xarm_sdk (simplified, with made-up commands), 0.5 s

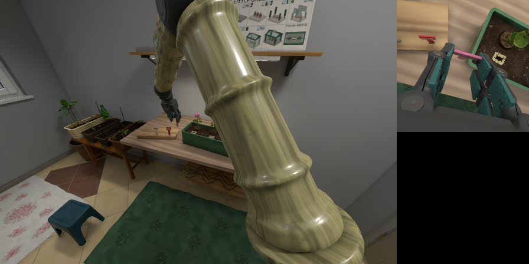R 895 -278 211, 31 -31 -90, -72 -70 0, 37. Base. Head -28 31. Camera 130 -42 578, 76 -40 -52, -47 -88 0
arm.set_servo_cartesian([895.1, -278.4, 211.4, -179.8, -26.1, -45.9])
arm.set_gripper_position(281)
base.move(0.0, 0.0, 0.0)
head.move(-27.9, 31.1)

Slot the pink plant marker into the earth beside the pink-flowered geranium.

arm.set_servo_cartesian([844.8, -367.0, 183.7, -179.9, -26.2, -53.1])
arm.set_gripper_position(241)
head.move(-27.8, 31.1)
